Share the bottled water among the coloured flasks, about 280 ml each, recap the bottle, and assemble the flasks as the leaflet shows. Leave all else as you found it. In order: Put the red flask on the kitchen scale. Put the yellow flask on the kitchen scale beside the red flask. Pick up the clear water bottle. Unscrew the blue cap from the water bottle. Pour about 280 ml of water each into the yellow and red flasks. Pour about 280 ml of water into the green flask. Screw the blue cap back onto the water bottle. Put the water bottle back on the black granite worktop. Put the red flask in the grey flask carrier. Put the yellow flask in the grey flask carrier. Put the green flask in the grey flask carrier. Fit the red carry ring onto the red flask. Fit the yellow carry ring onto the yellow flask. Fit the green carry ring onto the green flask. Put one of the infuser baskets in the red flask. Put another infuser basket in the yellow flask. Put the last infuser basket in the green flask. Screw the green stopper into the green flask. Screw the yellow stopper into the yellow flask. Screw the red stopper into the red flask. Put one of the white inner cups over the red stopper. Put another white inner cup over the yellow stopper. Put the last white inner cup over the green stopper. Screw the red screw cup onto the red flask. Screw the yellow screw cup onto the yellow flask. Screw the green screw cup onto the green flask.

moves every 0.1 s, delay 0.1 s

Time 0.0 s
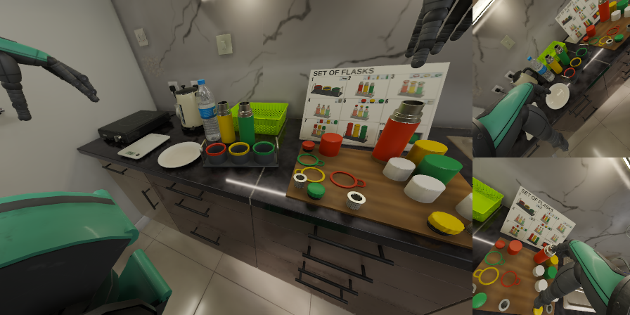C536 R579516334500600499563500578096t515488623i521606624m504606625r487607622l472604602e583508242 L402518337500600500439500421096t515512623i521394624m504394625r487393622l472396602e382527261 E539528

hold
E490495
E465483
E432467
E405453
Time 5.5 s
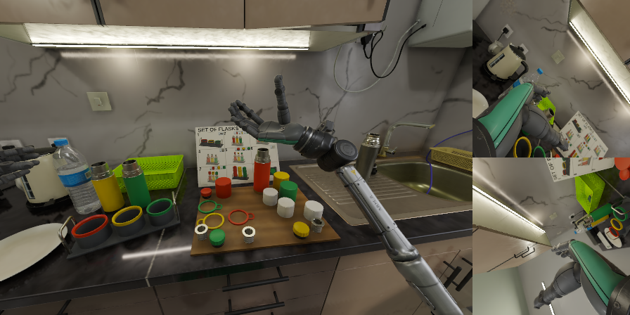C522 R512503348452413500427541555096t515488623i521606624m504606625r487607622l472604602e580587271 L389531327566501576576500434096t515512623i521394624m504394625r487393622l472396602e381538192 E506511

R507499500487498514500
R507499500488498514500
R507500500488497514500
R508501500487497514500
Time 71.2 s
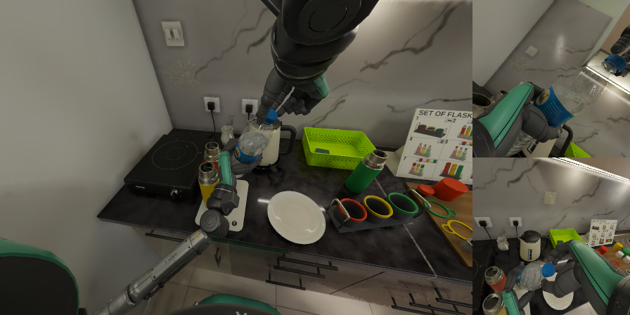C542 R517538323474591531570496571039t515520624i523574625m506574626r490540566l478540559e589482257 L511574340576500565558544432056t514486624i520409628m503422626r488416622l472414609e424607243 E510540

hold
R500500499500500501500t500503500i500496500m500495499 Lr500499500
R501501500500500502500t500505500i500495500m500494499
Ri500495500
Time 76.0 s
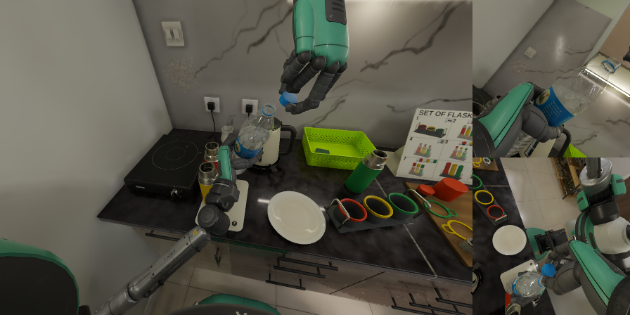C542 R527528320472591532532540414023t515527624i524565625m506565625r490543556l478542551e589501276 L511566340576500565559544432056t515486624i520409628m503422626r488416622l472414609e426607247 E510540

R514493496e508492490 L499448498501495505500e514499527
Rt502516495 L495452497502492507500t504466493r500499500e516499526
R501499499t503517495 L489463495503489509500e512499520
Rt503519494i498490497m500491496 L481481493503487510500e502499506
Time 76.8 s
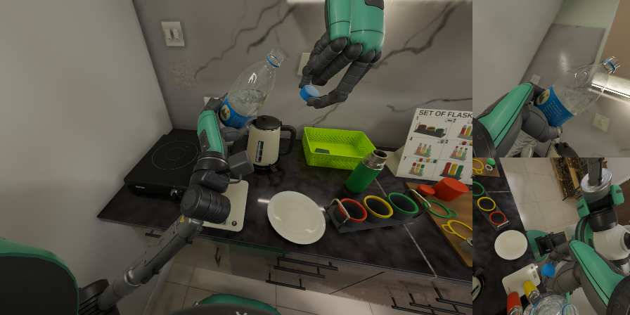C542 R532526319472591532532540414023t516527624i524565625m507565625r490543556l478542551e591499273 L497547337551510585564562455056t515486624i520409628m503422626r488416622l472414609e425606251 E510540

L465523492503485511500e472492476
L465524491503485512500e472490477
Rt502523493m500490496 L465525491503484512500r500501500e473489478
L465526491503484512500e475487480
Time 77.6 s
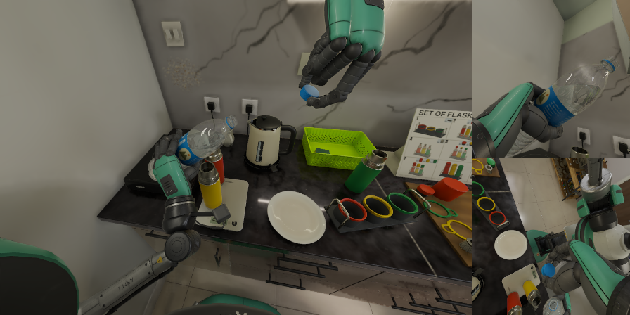C542 R532526319472591532532540414023t515527624i524565625m506565625r490543556l478542551e591499273 L465568331506510599553584488056t516486624i520409628m503422626r488417622l472414609e404597234 E510540

Rt502518495m500491497 L465526492502485512500
L465526492503485512500t501465493r500504499
L465525493503485512500
L468524494502486511500r500502500
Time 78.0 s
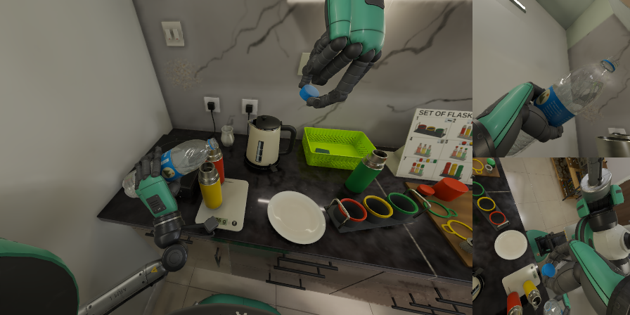C542 R532526319472591532532540414023t515527624i523565625m506565625r490543556l478542551e591499273 L449579327483504598539592503056t516487624i520408628m503422626r488417621l472414609e399593230 E510540

L473520494501488509500r500496500
L480514495501491507500
L488508497500494505500
L495503499r500503500
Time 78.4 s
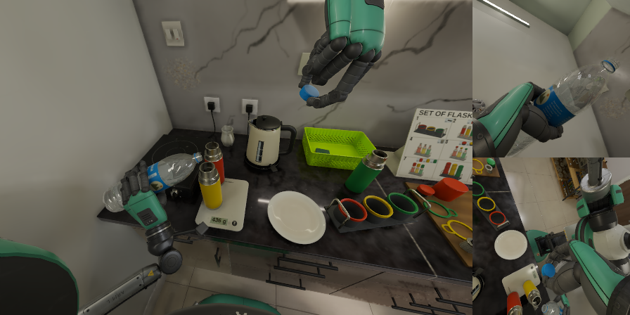C542 R532526319472591532532540414023t515527624i523565625m506565625r490543556l478542551e591499273 L438587325468499595527596511056t515487624i520409628m503422626r488415621l472414609e399592228 E510540

L499500499t501465493i501508501r500505500
hold
Ri499491498 Lr500497500
Rt501518495
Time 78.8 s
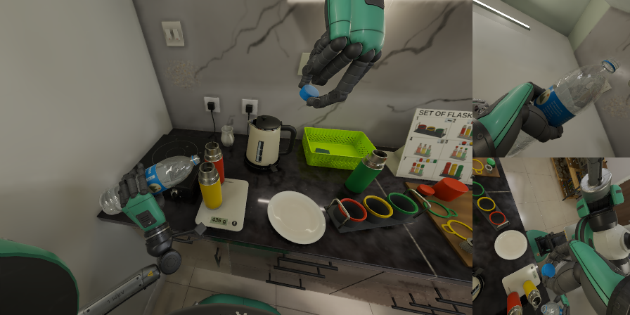C542 R532526319472591532532540414023t515527624i523565625m506565625r490543556l478542551e591499273 L437588325466499594526596511056t515487624i520409628m503422626r488419621l472414609e399592228 E510540

hold
L500499500t500465493r500501500
R502499499t501516496m500492497 Lr500504500
Rt502515496m500493497
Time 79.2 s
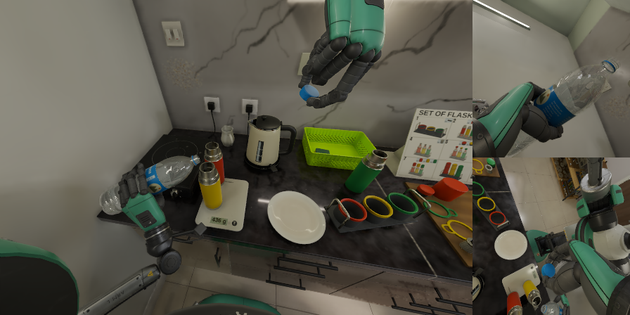C542 R532526319472591532532540414023t515527624i524565626m506565625r490543556l478542551e591499273 L437588325466499594526596511056t515487624i520409628m503422626r488415621l472414609e399592228 E510540

Ri499492497 Lr500499500
Rt502514496i499493498
Rt501515496
Rt502518495i498491498m500492497 Le506504493
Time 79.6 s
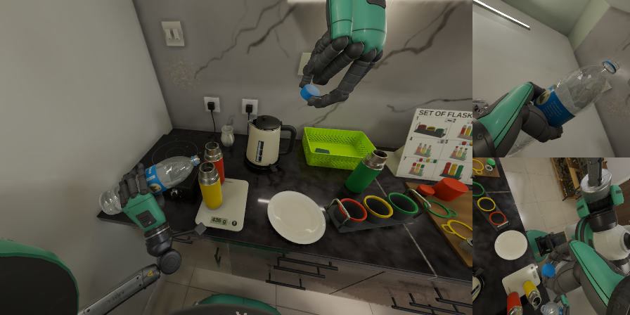C542 R532526319472591532532540414023t515527624i524565625m506565625r490543556l478542551e591499273 L437588325466499594526596511056t515487624i520409628m503422626r488416621l472414609e399592228 E510540

Rt502521494i498489497m500491496 Lr500501500e514507483
Rm500490496 Le522510476
Rt502520494m500491496 Le523509476
Lt504459488i500520498m501517495r500506500l500502500e523508477
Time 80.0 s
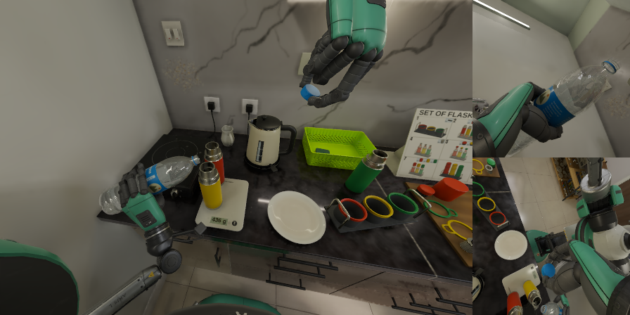C542 R532525319472591532532540414023t515527624i524565626m506565625r490543556l478542551e591499273 L437588325467499594526596511056t514487624i520409628m503422626r488416621l472414609e405595221 E510540

R500500499 L500498499
hold
R500500500 Lt503460488i500514498m501520495r500506500l500502500
Lt502459487i501515498m501522495
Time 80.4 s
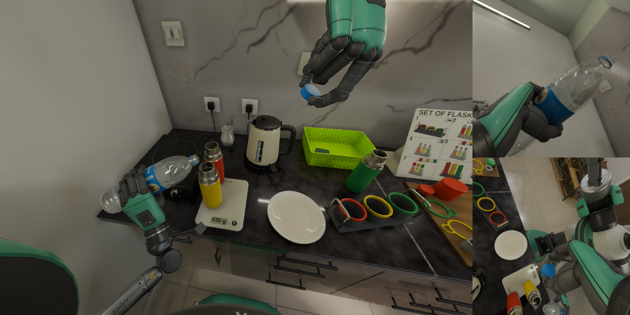C542 R532526319472591532532540414023t515527624i524565626m506565625r490543556l478542551e591499273 L437588325466499594526596511048t518483623i520418627m503422626r488420621l472416609e408596218 E510540

Lm501523494
Lt501457486i501516498m501524494r500506499l500502500
Lt501457485i501516497m501524493
hold
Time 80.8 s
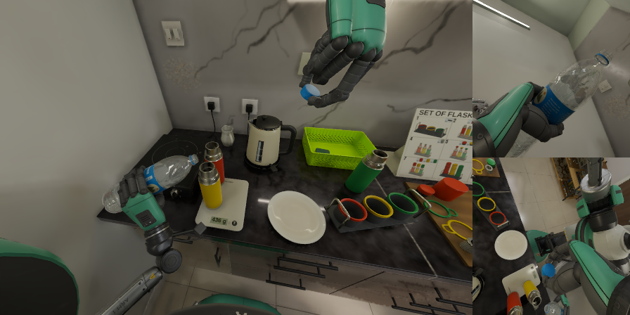C542 R532526319472591532532540414023t515527624i524565626m506565625r490543556l478542551e591499273 L437588325466499594526596511046t519483624i519420626m504424627r487422622l472418609e408596218 E510540

Lt500455484i501516497m501524493r501506499l500502500
hold
hold
hold
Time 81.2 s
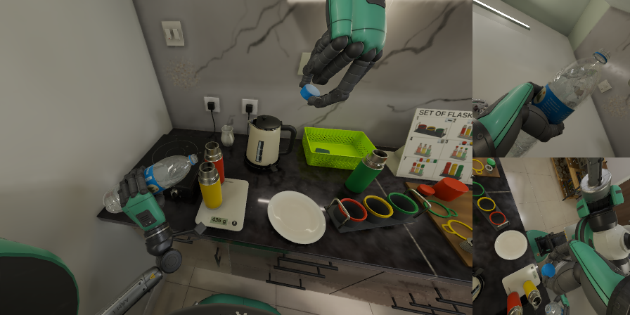C542 R532526319472591532532540414023t515527624i524565626m506565625r490543556l478542551e591499273 L437588325466499594526596511045t520483623i519420625m503425627r488422621l472420609e408596218 E510540

hold
Li501517498m501524492l500502500
hold
hold
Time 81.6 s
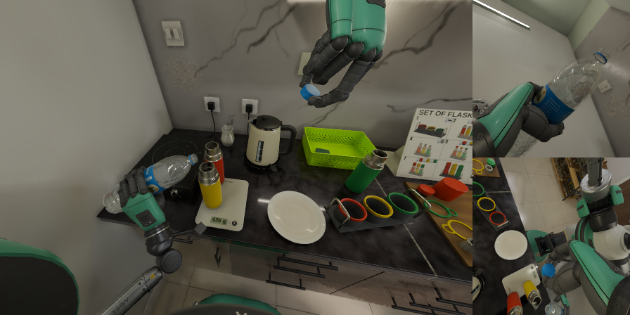C542 R532526319472591532532540414023t515527624i524565626m506565625r490543556l478542551e591499273 L437588325466499594526596511044t520483623i519421625m503426628r488423621l472420609e408596218 E510540

hold
hold
hold
hold
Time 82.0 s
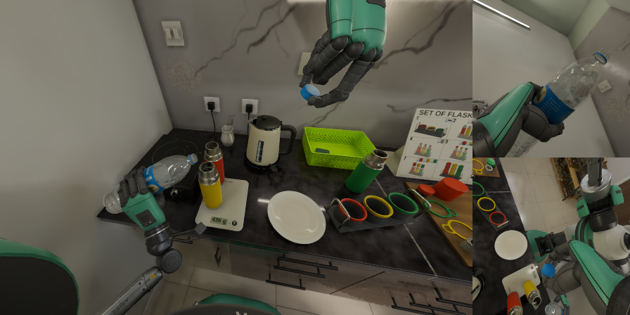C542 R532526319472591532532540414023t515527624i524565626m506565625r490543556l478542551e591499273 L437588325466499594526596511044t520483623i519421625m503426628r488423621l472420609e408596218 E510540

hold
hold
hold
hold
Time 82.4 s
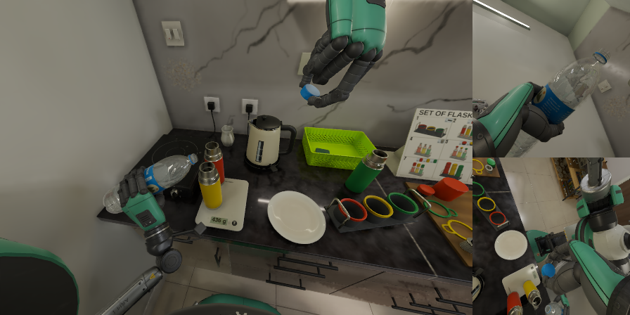C542 R532526319472591532532540414023t515527624i524565626m506565625r490543556l478542551e591499273 L437588325466499594526596511044t520483623i519421625m503426628r488423621l472420609e408596218 E510540

hold
hold
hold
hold
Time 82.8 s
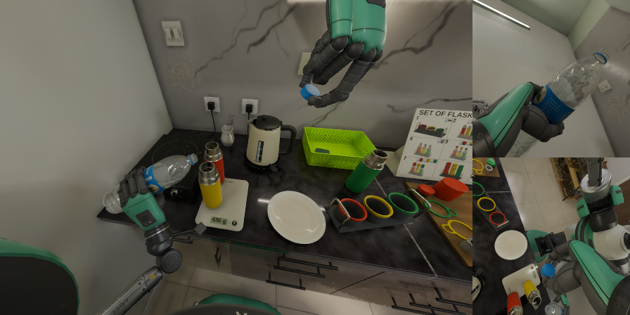C542 R532526319472591532532540414023t515527624i524565626m506565625r490543556l478542551e591499273 L437588325466499594526596511044t520483623i519421625m503426628r488423621l472420609e408596218 E510540

hold
hold
hold
hold
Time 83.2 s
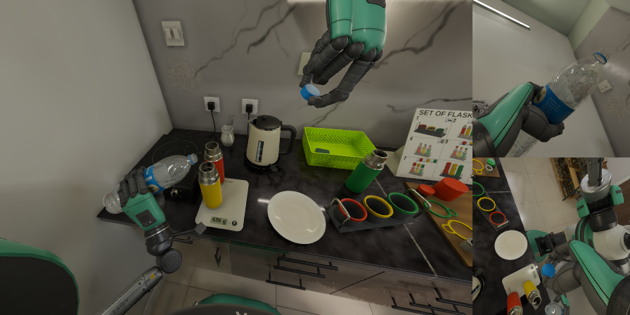C542 R532526319472591532532540414023t515527624i524565626m506565625r490543556l478542551e591499273 L437588325466499594526596511044t520483623i519421625m503426628r488423621l472420609e408596218 E510540

hold
hold
hold
hold
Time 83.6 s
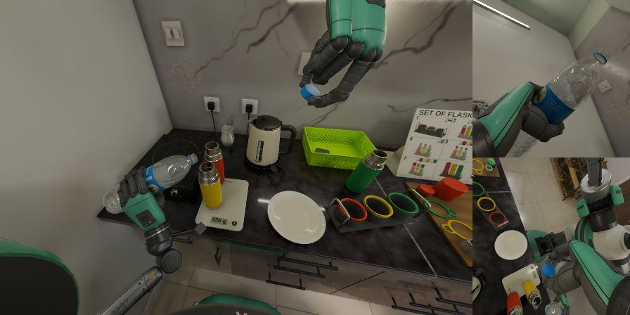C542 R532526319472591532532540414023t515527624i524565626m506565625r490543556l478542551e591499273 L437588325466499594526596511044t520483623i519421625m503426628r488423621l472420609e408596218 E510540

hold
hold
hold
hold
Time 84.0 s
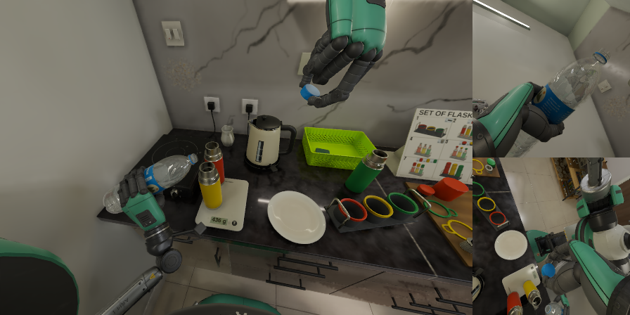C542 R532526319472591532532540414023t515527624i524565626m506565625r490543556l478542551e591499273 L437588325466499594526596511044t520483623i519421625m503426628r488423621l472420609e408596218 E510540

hold
hold
hold
hold
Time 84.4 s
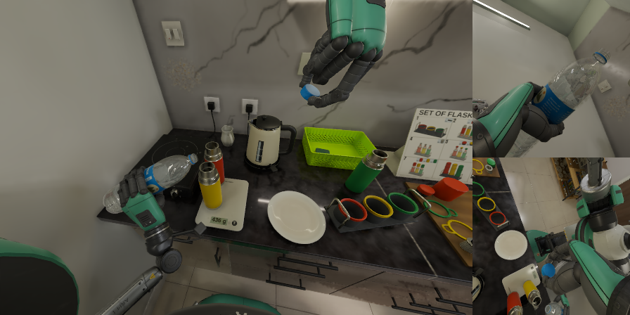C542 R532526319472591532532540414023t515527624i524565626m506565625r490543556l478542551e591499273 L437588325466499594526596511044t520483623i519421625m503426628r488423621l472420609e408596218 E510540

hold
Rm500492497
hold
hold
